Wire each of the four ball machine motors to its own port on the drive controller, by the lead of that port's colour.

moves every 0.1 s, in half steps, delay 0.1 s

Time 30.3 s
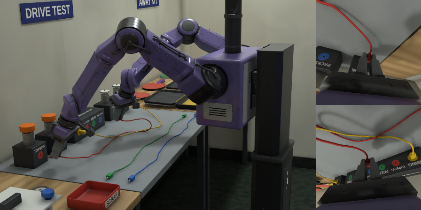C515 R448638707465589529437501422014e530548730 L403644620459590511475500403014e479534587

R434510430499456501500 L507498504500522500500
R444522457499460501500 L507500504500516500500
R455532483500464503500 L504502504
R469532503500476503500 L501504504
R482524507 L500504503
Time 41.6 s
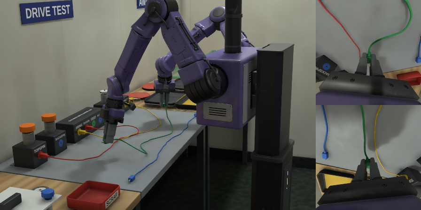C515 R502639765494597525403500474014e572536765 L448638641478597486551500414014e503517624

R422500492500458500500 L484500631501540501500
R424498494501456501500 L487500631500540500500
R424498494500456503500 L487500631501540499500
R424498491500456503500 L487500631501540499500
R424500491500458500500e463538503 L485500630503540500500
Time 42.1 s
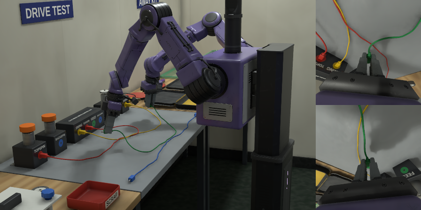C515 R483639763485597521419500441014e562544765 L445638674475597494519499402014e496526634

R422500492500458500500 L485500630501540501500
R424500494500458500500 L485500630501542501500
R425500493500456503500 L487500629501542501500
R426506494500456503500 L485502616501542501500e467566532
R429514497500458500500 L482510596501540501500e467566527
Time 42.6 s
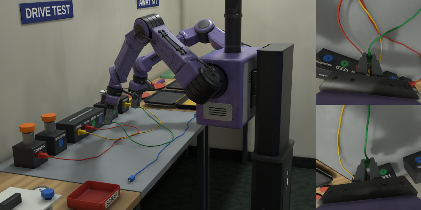C515 R468639762480597516440501420014e554551765 L442638700474597502490500400014e491535641

R443526503500464500500 L476524566501536499500
R458532505500470500500 L471534539501530499500
R476526507501482501500 L474532517501520501500
R487516504501490501500 L484520507501510501500
R496506501 L493510501
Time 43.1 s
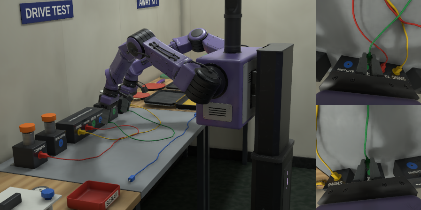C515 R455644762476597510463501407014e547561763 L437644715476597509465500406014e484549645

hold
R500502500
hold
L500500500
hold
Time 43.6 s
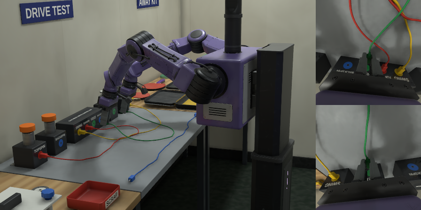C515 R455645762476596510464501407014e546561763 L436645715476597509464500407014e484550645

hold
R489504506 L490504504
R479506510 L477506508
R470506513 L469506511
R467504513 L467504513
R466502514 L467500513
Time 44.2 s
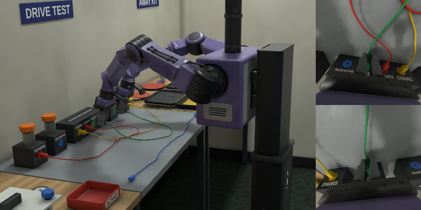C515 R451646764476597510464500407014e543564761 L432646717476597509464500407014e483555647

R466500514 L467500513
R465498513 L465498513
R466500514 L462500513
R467502513500502503500 L465500513
R474502511
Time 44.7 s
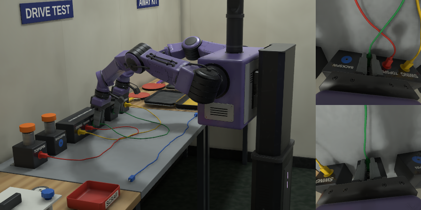C515 R446646766478597509464501407014e538569756 L428646718478597508464500407014e481563649

hold
hold
R476502510 L474500508
R477502508 L476500507
R487502507e511498511 L487500504
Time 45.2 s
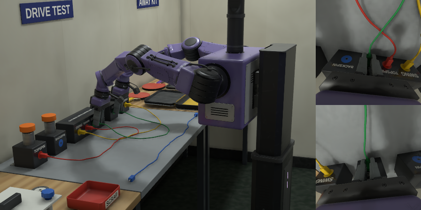C515 R446646766478597509464500407014e537569756 L428646718478597508464500407014e481563649

R497502503 L497500500
R501502501 L501500499
R503500500 L503500497
hold
R501500499
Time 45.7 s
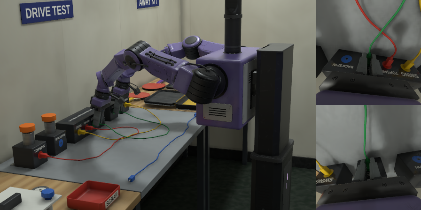C515 R446646766476597509464500407014e540568759 L428646718476597510464500407014e482559648

hold
hold
R501500499500500500516 L503498497500500500516
hold
L503498497
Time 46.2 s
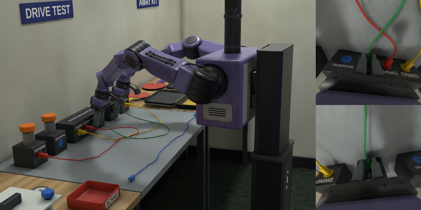C515 R447646766476597510464500407030e540568759 L428646718476596510464500407030e482558647

hold
hold
R507492499 L506492497
R514480494 L514482494
R528462489 L528462489
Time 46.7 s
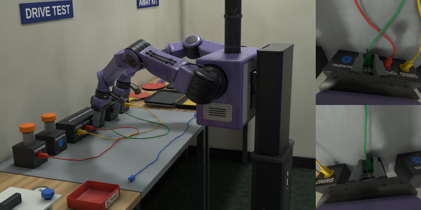C515 R448645766476597510464500407030e541566760 L429644718476597510464500407030e482556647

R538450485 L537450486
R537452486 L537452486
R528464489 L528464489
R514482494 L516482493
hold
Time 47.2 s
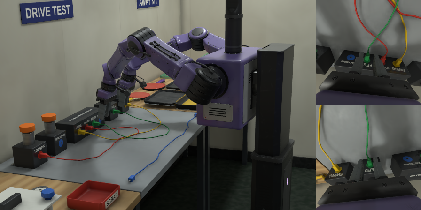C515 R454636763475596510464500407030e548558763 L436636715475596510464500407030e485546644

L500500500
hold
hold
B499500501
B490500509
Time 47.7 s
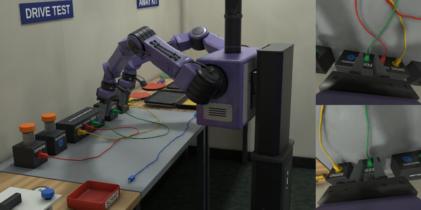C515 R454636763476597510464500407030e548558763 L436636715476597510464500407030e486546644

B477500523
R503494494 L503496494 B467499533
B467499533
B479500520
R500504506 L499502504
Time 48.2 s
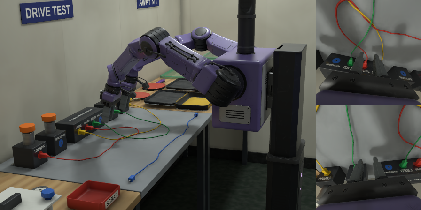C515 R457634743474596508473501404030e549558753 L443634694474596508473501404030e498545629

R493512513
hold
hold
hold
hold
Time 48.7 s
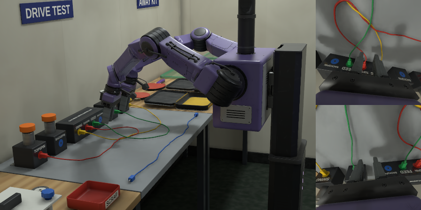C515 R457636745475596507472500404030e550558754 L442635696475596508472500404030e498545629

hold
hold
hold
R501498499
hold
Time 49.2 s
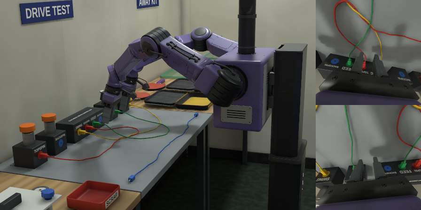C515 R457636745475597507472500404030e550558754 L442636696475597508472500404030e498545629

R500500500500500500504 L500500500500500500504
R508500503500504500500 L501500493500496500500
R524500507500512500500 L506500480500490500500
R545498512501522501500 L512500455500480500500
R562498517503532503500 L522500431500470500500
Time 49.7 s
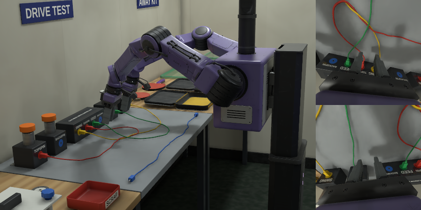C515 R459636746475597508468500405034e551557754 L443636694475597507476500403034e499544629

R573500523504540501500 L527500408500462500500
R578500524504544501500e545458514 L529500398500460500500
R579500523503544500500e544462513 L530500394500460500500
R579500523503544500500e544464510 L530500394499460499500
R579500523503544500500e541466507 L532500393499460499500
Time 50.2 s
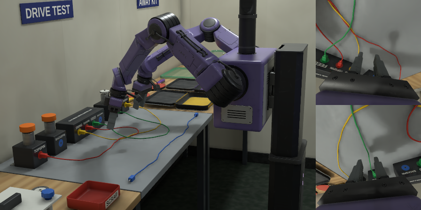C515 R477636751478596519438502421034e562546758 L449636671474596499507501400034e506530622

R578500524504544501500e540466503 L532502393499460499500
R579500523504544501500e538466502 L532502393499460499500
R579500523504544501500e538468499 L530500394499460499500
R579500523503544500500e537470497 L530500394499460499500
R579500523503544500500e535472496 L530500394500460500500
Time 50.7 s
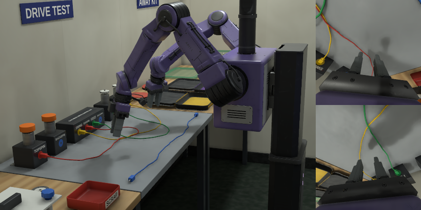C515 R494636757485595528416502447034e571539759 L456636647476597491537501407034e514521616

R579498523504544501500e535472496 L533502394500460500500
R579500523504544501500e535474496 L533502394499460499500
R580500522504544501500e534476495 L533502394499460499500
R580500522503544500500e534476492 L532500396497460500500
R579500520503544500500e534478492 L532500396497460500500
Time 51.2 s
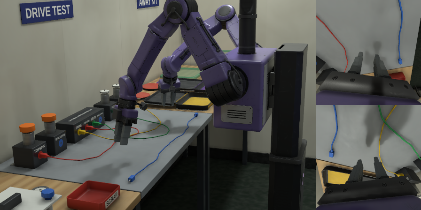C515 R512636762494594534402502478034e580533758 L463636624480597484564501423034e520516611

R579500520503544500500e534478492 L532500396499460499500
R579502520504544501500e531480492 L532502396500460500500
R579504520506544500500e530482490 L532506396500460500500
R579510520506544500500e526484492 L530516400500460500500
R576518520503544500500 L530524405499460499500
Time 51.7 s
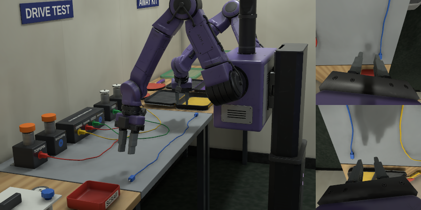C515 R528637766504593537400501508034e586529757 L469637603485597479583501444034e522513607

R569522519503542500500 L524528422497464500500
R564524516503538500500 L519524442497470500500
R548520512503526500500 L510516465497480500500
R532514507503514500500e507502501 L507510479
R516508504e507504504 L504506490500498500500
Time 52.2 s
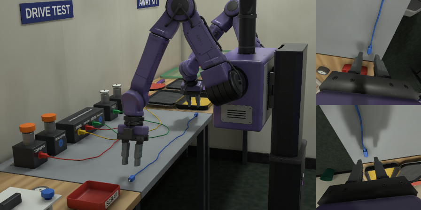C515 R543641769514592537407500536034e590527755 L474642588491597476594500465034e518515606

R508504503500502500500e504504504 L503502494
hold
hold
hold
R500512500 L500512500
R500526500 L499526501
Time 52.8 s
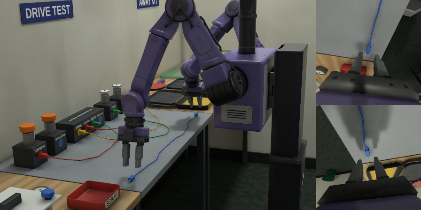C515 R544642770514592536407500537034e590528756 L474643587491597476594500465034e518515606

R500542500 L499542501
R500550500e467526515 L497550500
R500548500e470528515 L500548500
R501538499e477524514 L500538500
R501522499
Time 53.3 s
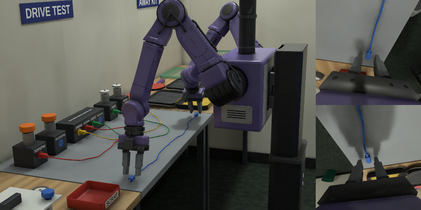C515 R544650770515592536407500537034e584532758 L474651587491597476594500465034e511521609

L501508499
hold
R500500500500500500466 L501502499500500500466
hold
hold
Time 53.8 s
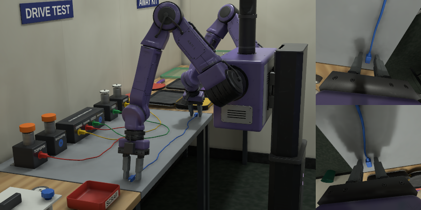C515 R544653769514592536407500537014e582533759 L474654587491597476594500465017e508523611

hold
L500500500
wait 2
R496484499500492500500 L497484503500508500500
R489466497500482500500 L491466508500516500500
R473438490500470500500e540472486 L483442517500528500500
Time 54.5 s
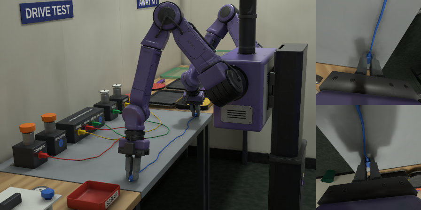C515 R543652769514592537406500534014e584532758 L473652588490597476593500462014e511521610

R456422481500462500500e540472483 L473428527500538500500
R429430468500458500500e514482486 L459434544500544500500
R407454460500456500500e477494489 L445452558500546500500e520484466
R391480453500454500500e446506491 L435476568500544500500e492500477
R384494451500454500500e434514493 L429490573500544500500
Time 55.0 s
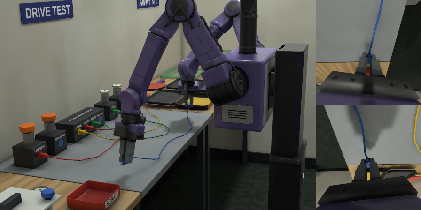C515 R530639764502592539400500505014e584528755 L466639596483597480577500437014e518515603

R384498448500454500500e431520493 L430498575500544500500
R386500447499454501500 L432498576500546500500
R386500447499454501500 L433498575501546501500
R384500446499454501500 L433498575503546500500
R383500447499456501500e436532487 L432500576503544500500
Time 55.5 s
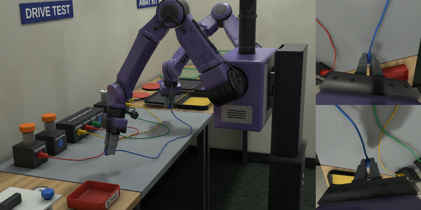C515 R507638754490592538404501474014e572532753 L452639611478597485554499416014e511519602

R384500446499456501500e438536488 L432500576500544500500
R386500447499454501500e441540488 L433500577501544501500
R386500447499454501500e441540483 L433498577501546501500
R386500447500454503500e442544481 L435498576501546501500
R384500446500454503500e442548478 L433498575500544500500
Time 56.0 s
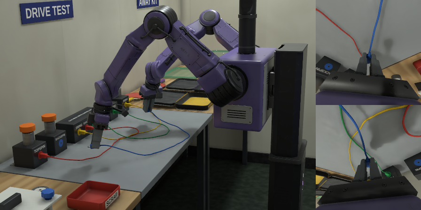C515 R479638741477592531420501440014e555541749 L435639630475597495518500402014e499529599

R384500446500454503500e442552476 L433500575500544500500
R389502447499454501500e444556474 L433500575501544501500
R394506453499454501500e448560476 L435504573501546501500
R407512460499456501500e455562480 L437508568501544501500
R425524478500460503500e468558487 L446522551501542501500
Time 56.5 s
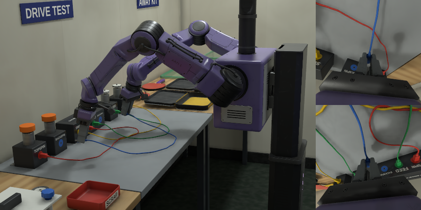C515 R454638729468592521446500416014e543554743 L420639647475597504484499401014e488542601

R448534495500466503500e477556497 L457532534501536501500
R467532504501476501500 L472532517501524501500
R483522506 L484522510
R491510503 L493510504
L497504503500500500500
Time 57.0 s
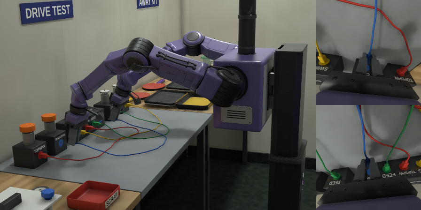C515 R445644728464592514464500407014e539562742 L413645653476597509464500407014e484552602

R499502501
hold
hold
hold
hold
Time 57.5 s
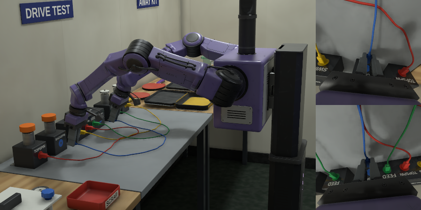C515 R444645728464592515464500407014e539562742 L412645653476597509464500407014e484553602

R491502506 L497502500
R483504511 L490504501
R474506514499498501500 L486506503
R470504515 L483504506
R467502515 L477502508
R467500513 L474500511
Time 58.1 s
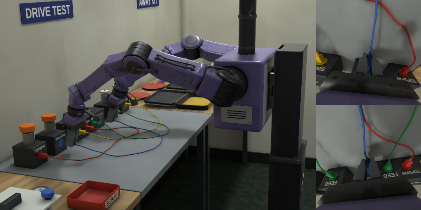C515 R440645730463592514464500407014e537567740 L410646654476597509464500407014e483556604

R466500511 L467500513
R466500514 L465500513
R466500514 L465500513
R465502513 L465502513
R466502514 L467502513
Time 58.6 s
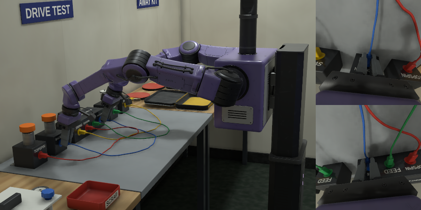C515 R435645732464592513465500406014e534572735 L405646656477597509464500407014e482563607

R473502510
L474502508
hold
hold
R487502504 L487502504
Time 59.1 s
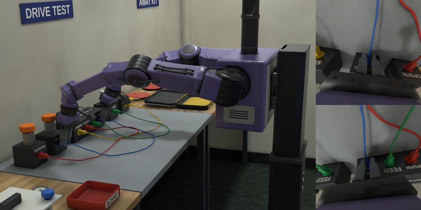C515 R434645733465593513464500407014e532575732 L404646656478597508464500407014e482567610

R497502500 L497502500
R503502500 L501502499
R504502499 L504502499
L503502497
hold
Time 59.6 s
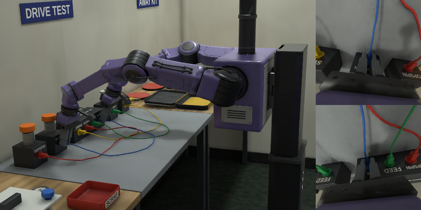C515 R434645733463592514465500406014e534571736 L404646656476597509464500407014e482562607

hold
R503502500501502499516 L503502500500502500516
hold
hold
hold
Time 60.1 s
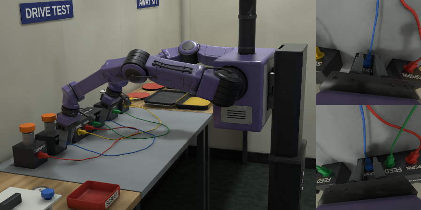C515 R434646733463592514464500407030e534571735 L404646656476597509463500407030e482561607

R503496500 L501496499
R510486496e510490516 L510486496
R523470492500500500530 L523470492500498500530
R545444483 L545444483
R567424476 L565424475500500500500e530406448
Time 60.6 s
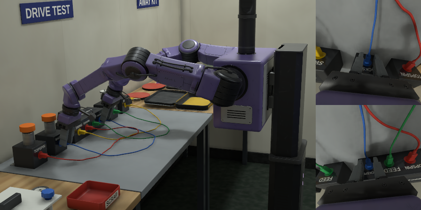C515 R435644732463592514464500407034e535569737 L406644655476597509464500407034e482558605

R585414469 L584414468e541396437
R592416465 L592416465e551400435
R586426468499500499500 L585426467
R574440472 L574440472
R551460480 L551458480
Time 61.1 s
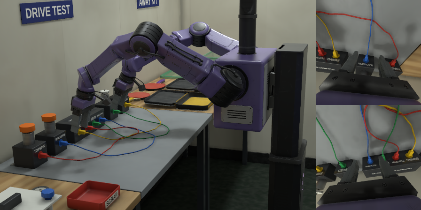C515 R454625725463592514464500407060e549547747 L424626648475596510464500407060e494534591

R533478487 L533476487
R516490493 L516488493
R506496497
R503498500
hold
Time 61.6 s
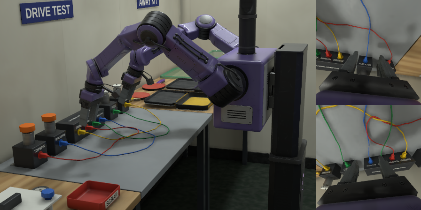C515 R460621723463592514464500407060e553543748 L430621646476597510464500407060e497530589

hold
hold
hold
hold
hold
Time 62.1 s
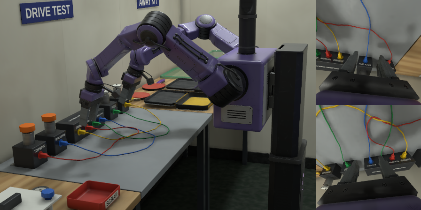C515 R460621723463592514464500407060e553543748 L430621646476597510464500407060e497530589

hold
hold
hold
hold
hold
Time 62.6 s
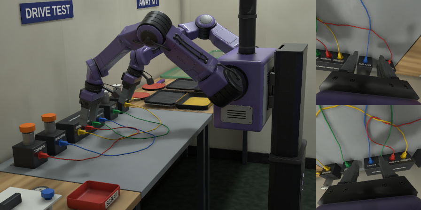C515 R460621723463592514464500407060e553543748 L430621646476597509464500407060e497530589

done
